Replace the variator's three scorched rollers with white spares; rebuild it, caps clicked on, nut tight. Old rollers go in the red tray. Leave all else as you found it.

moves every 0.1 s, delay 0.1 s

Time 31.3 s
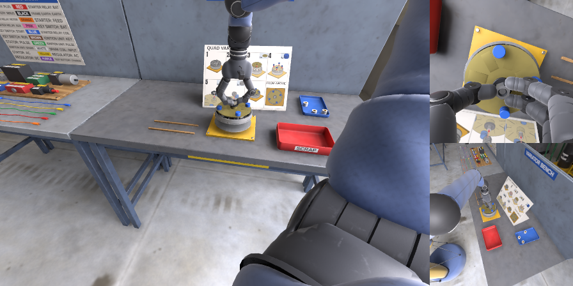C539 R521596426500600500401500484011t500482658i515515660m485516660e603473360 E457539

R500498500501451500500
R499498500501451500500e488486495
R499498500501451500500
R498498500501451499500
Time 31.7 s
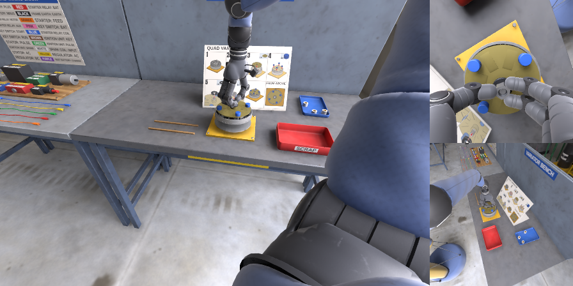C539 R520596426500600500438500421011t500482658i515515660m485515660e598467357 E457539

R498498500501451500500
R498498500501450500500
R498498499501451500500
R498498499501451500500e482486494
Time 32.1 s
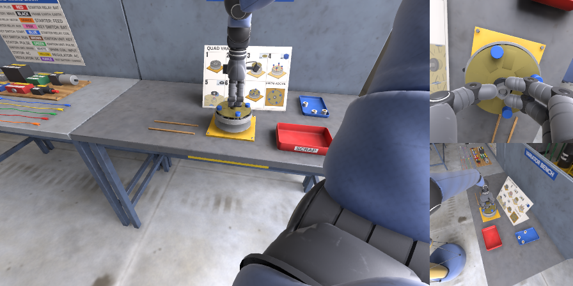C539 R520596427500600500518500402010t500482658i515515660m485515660e591459354 E457539

R498498498501451500500
R498498498501451500500
R498498498500451500500
R498498498500451500500
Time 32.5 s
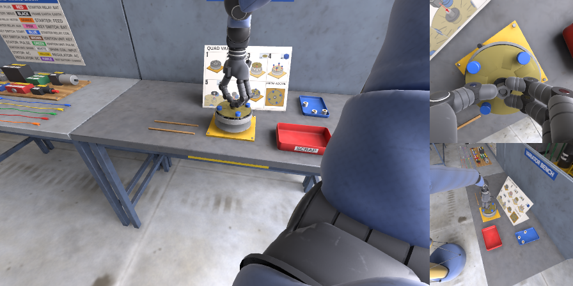C539 R520596426500600500575500434010t500482658i515515660m485515660e585454351 E457539

R498498497501452500500
R498498497501450500500
R499498497500452500500
R499498497500453500500e492497499
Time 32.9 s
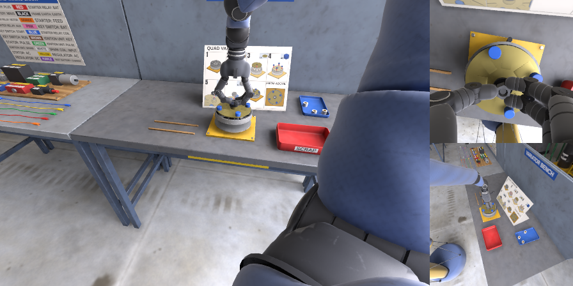C539 R519596426501600500600499502010t500483658i515515660m485515660e577448347 E457539

R499498497500453501500e501502501
R500498497500453501500i500489495m500491495e503503503
R500498497500457500500e506505505
R500498497500466500500e515511509
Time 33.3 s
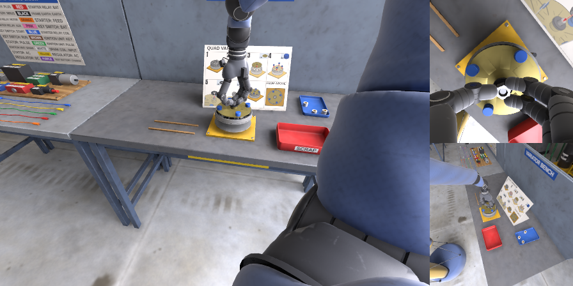C539 R520596425500600500574500567010t500483658i515515660m485515660e575446345 E457539

R500498498500477500500e517513510
hold
R499498498500498500500
Rt500508496i500491496
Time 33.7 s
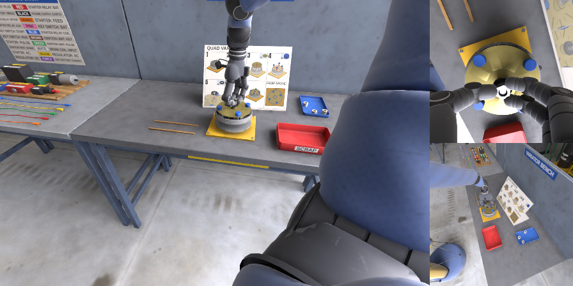C539 R520596425500600501553500585010t500483658i515515660m485515660e580449347 E457539

Rt500506497i500492496m500493496
Rt500504498i500496498m500496498e502505506
Rt500501500i500499500m500499500e506508508
R499498498500502500500t500499500i500501500m500501500e509510509
R499498498500505500500t500497500i500503500m500502500e510512510
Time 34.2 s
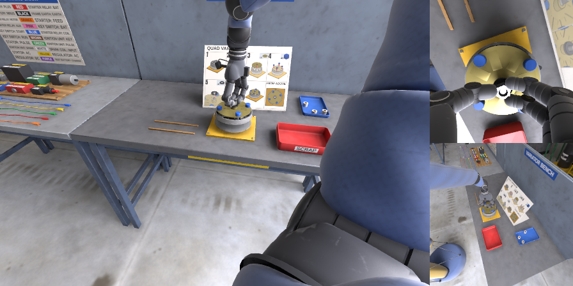C539 R520596425500600500553500585011t500482659i515515661m485516661e582450348 E457539

R499499499500512500500t500496499i500504499m500503499e516518513
R499499499500522500500t500493499i500508499m500506499e518520514
R500498499500533500500t500495500i500508500m500507499
R499498499499543500500
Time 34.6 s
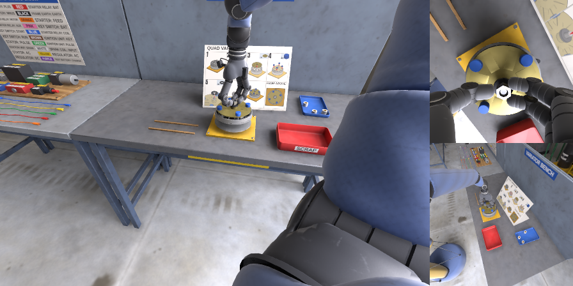C539 R519596425499600500573500569022t500476658i515521660m485521660e589456351 E457539

R499498500499547500500i500502500m500502500
R500499500500548500500i500499500m500499500
R500499499500549500500
R500498499500548500500
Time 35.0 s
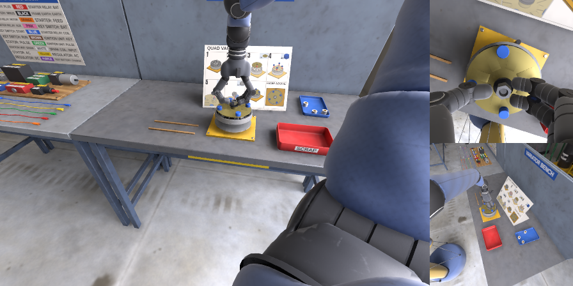C539 R519596426500600500600500504027t500475658i515524660m485524660e595462355 E457539

R500499500500549500500
R500499500500549500500
R501499500499549500500
R501498499500550500500
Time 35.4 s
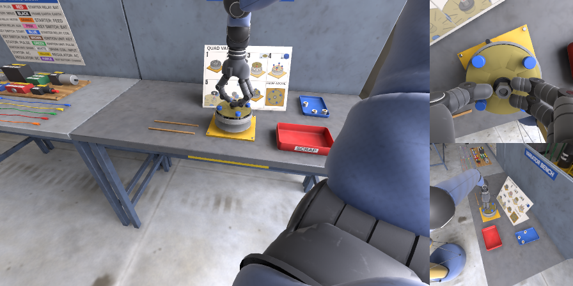C539 R519596426500600500576500435026t500475658i515524660m485523660e600468359 E457539

R501498499500549500500
R501498499500549500500
R501499499499549500500
R500498499500549500500
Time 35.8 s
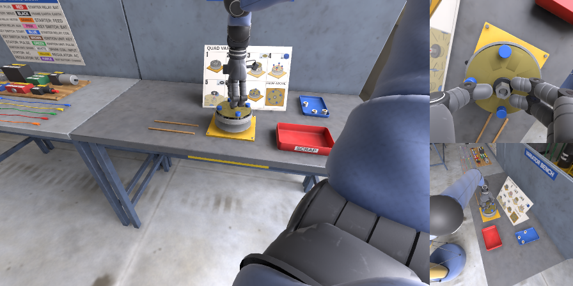C539 R520596426500600500510500401026t500475658i515524660m485523660e604475362 E457539

R501498498500548500500
R501498497500547500500
R501499498500547500500
R501499498500547500500
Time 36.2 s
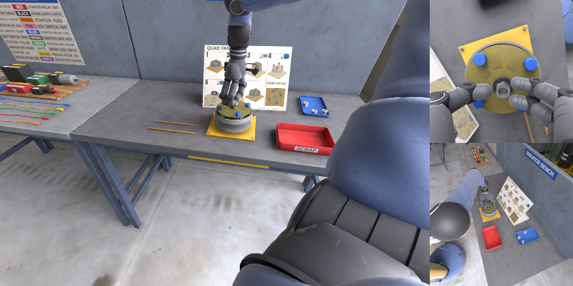C539 R520596426500600500441500419026t500475658i515524660m485523660e607480364 E457539

R500499497499546501500
R500499497499547501500
R500498498500544500500e502507504
R500498498500535500500e494491497
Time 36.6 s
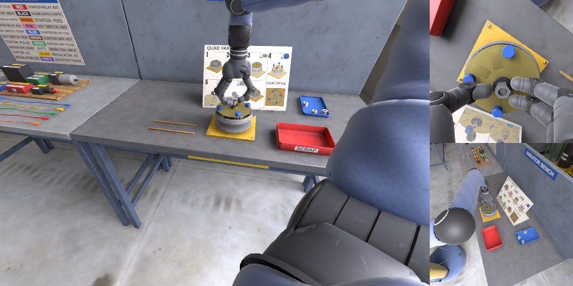C540 R520596426499600500403499478026t500475658i515524660m485523660e610486366 E457539

R500498497500525500500e491483493
R500497497500512500500
hold
R500499500
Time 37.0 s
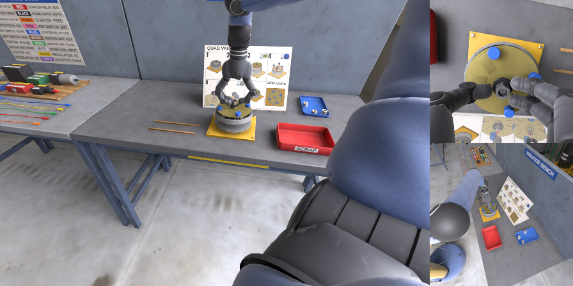C539 R521596426500600500400500508026t500475658i515524660m485523660e608481364 E457539

hold
Rt500505500i500495500m500495500
R500498498500498500500
R501498498i500495500
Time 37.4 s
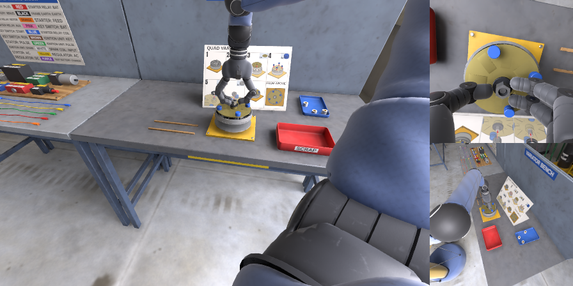C539 R520596426500600500400500508022t500477658i515522660m485521660e608481364 E457539

R501499499500498500500t500503500i500495500m500495500
R500499499500498500500t500503500i500495500m500495500
R500498499500497500500t500503500i500501500
R501498498501495500500t500501500i500501500m500495500
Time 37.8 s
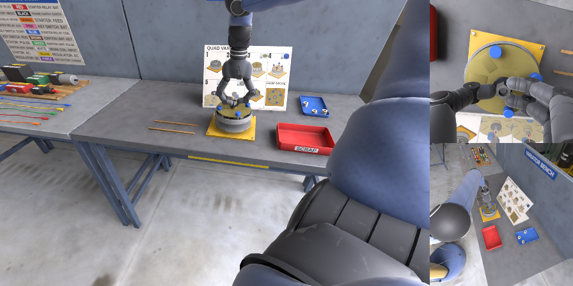C539 R521596426500600500400500504014t500481659i515517660m485517660e608481364 E457539

R501499498501490500500t500498500m500495500
R500499499500482500500m500494500
R500499499500471499500m500494499
R501499498500463499500m500494499
